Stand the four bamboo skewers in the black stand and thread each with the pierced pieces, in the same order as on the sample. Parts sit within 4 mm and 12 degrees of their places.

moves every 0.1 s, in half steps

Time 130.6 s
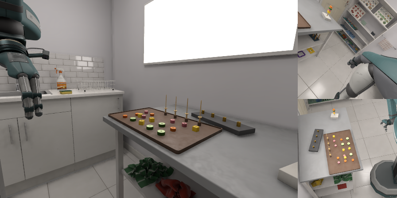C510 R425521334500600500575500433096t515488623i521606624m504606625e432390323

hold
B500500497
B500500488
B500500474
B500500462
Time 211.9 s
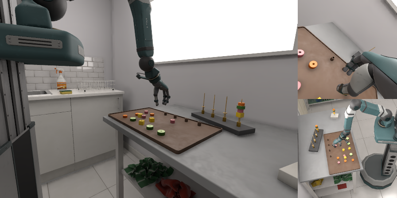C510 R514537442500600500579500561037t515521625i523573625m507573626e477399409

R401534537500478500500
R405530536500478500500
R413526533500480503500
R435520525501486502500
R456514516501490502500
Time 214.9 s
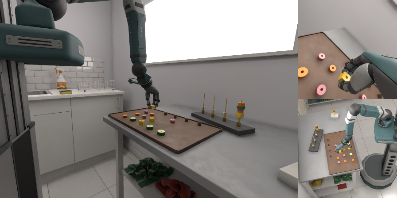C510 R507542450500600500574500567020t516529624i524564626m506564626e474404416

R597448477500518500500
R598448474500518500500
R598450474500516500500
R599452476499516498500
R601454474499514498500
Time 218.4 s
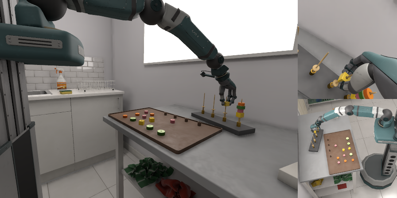C510 R601533429500600500595500531020t515529625i524563625m506563626e500439391

R500552500
R500538500t500506499i500498500m500497500
R502522499t500502500i500499500m500499500
R502508499t500499500i500501500m500501500
R499502498t500497500i500503500m500503499
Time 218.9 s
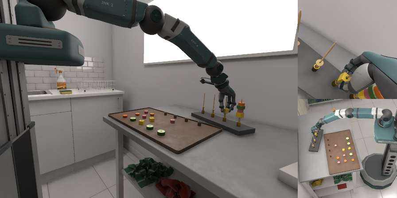C510 R601540428500600500595500531022t515527625i524564625m506565626e500447391

Rt500495500i500505500m500505500
Rm500504500
Rt500498500i500502500m500503500
R500498500t500500499
R500484500m500500499
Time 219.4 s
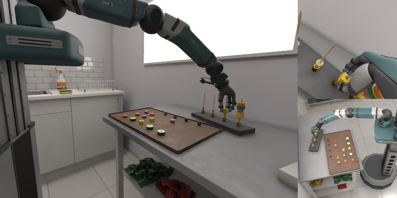C510 R601540428500600500595500531030t515524625i524568625m507569626e500447391

R500466500t500501500
R500438500
R500420500
R497416500
R493426501t500499500i500501500m500501500
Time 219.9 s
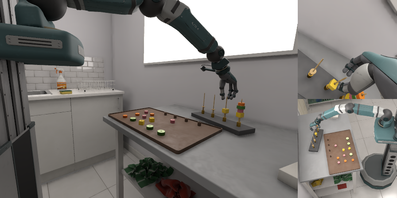C510 R601522428501600500595499531029t515525625i524568625m506569625e499432391

R474444500498498501500
R450460499
R421478498500496500500
R401494499500496500500
R393510499500494503500
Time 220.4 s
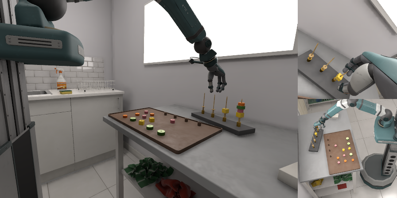C510 R582515428501600501594499534031t515524625i524569625m507570625e492409391

R395522501500494503500
R398534501498494501500
R399540500498492501500
R402546500498492501500
R405554501500494503500
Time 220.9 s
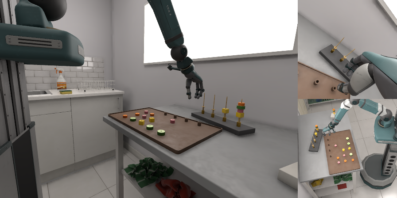C510 R555525428501600500591499540031t515524625i524569625m507570625e486399393

R410562501501494502500
R416568502500494500500
R427568503498494501500
R436568501498494501500
R456554500500496500500
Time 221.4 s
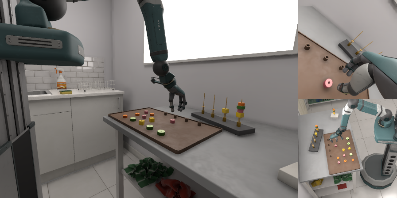C510 R535543428500600500589500546031t515524625i524569625m507570625e487405399

R473538502
R488518502
R496506501
hold
hold
R499510508500498500500
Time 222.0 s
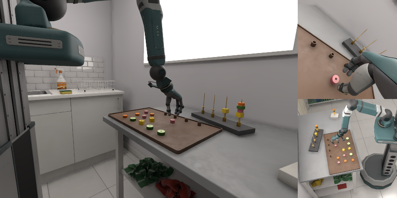C510 R533547428500600500589500546031t515524625i524569625m507570625e488409401

R500524516500496500500
R500536513
R499542506t500507500i500495500m500495500
R500538503
R498530501t500507500i500495500m500495500
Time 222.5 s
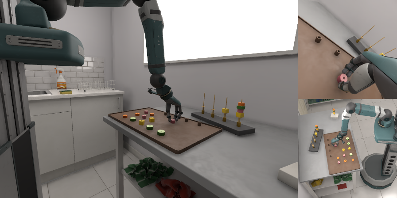C510 R533556431500600500588500547022t515529625i524565626m506565625e490417403

R498516501t500506500i500494500m500495500
R500506500t500501499i500499500m500498500
R500502500t501505498i500498499m500499499
Rt501508498i499498499m500498499
Rt501508498
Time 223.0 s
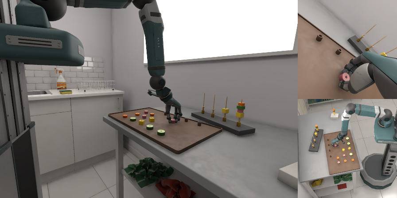C510 R532558431500600500588500547018t515531624i524564625m507564625e491419404

Ri499497499
R502498499
R503486500m500497499
R506470501
R522452498500502500500
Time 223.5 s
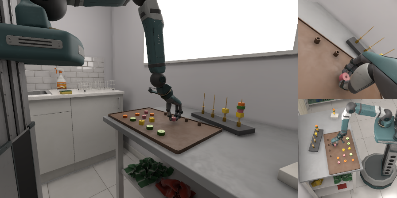C510 R533553431500600500588500547018t515531624i524564625m507564625e490417403

R542440497498504501500
R563434498498506501500
R577432496500508500500
R584430496500508500500
R587432496500508500500
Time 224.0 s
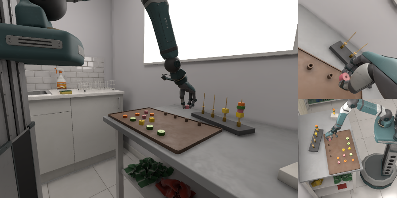C510 R552535430500600500591500542018t515531624i524564625m507564625e489406397

R590436496500508500500
R591440495500508500500
R594442495499506498500
R594446495500506497500
R596450494502506499500
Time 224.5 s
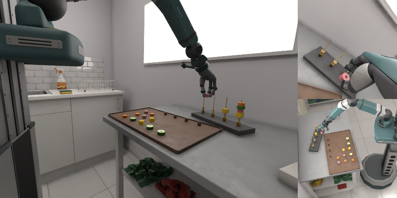C510 R577520429500600500594500535018t515531624i524564625m507564625e491407392

R597454495500506500500
R594464495500506500500
R589474495500506497500
R570486497500504497500
R547494498
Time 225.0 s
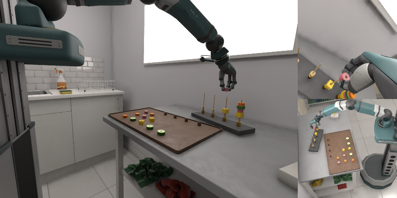C510 R599512428499600500595501531018t515531624i524564625m507564625e497421391

R524498498
hold
hold
Rt500506498
R500502500
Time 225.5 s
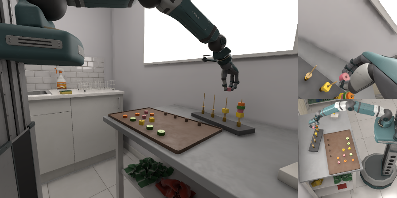C510 R601512428500600500595500531018t515531624i524564625m507564625e498424390

R498512501
R497524503
R497528503
R498528501
R500522500
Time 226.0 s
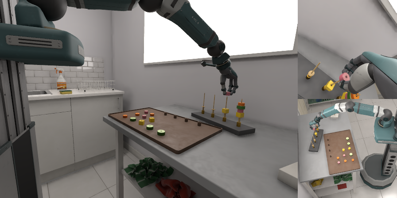C510 R601519428500600500595500531018t515531624i524564625m507564625e499427391

R500518500
R499526498
R499536498
R500548500
R500558500
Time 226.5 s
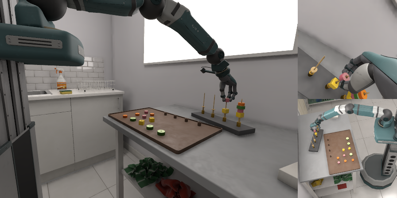C510 R601528428500600500595500531018t515531624i524564625m507564625e500434391

R500552500
R500538500t500504499i500498499
R500520500t500501500i500499500m500499500
R500508500t500499500i500501500m500501500
Rt500497500i500503500m500504500
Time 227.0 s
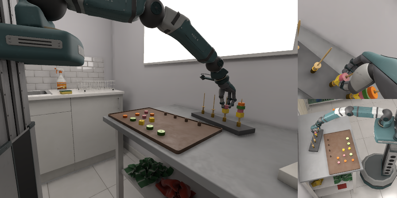C510 R601535428500600500595500531020t515530624i524565625m507565625e500441391

Rt500496500i500505500m500505500
R500500500
Rt500497500i500502500
R500498500
R500482500t500498500
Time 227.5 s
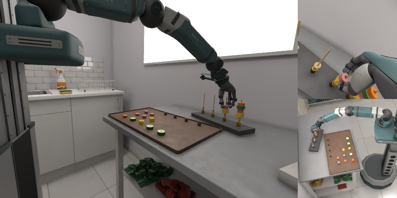C510 R601535428500600500595500531029t515526624i524569625m507570626e500441391

R500462500
R500436500
R497422500t501494500i500505500m500505500
R488424495
R473440486
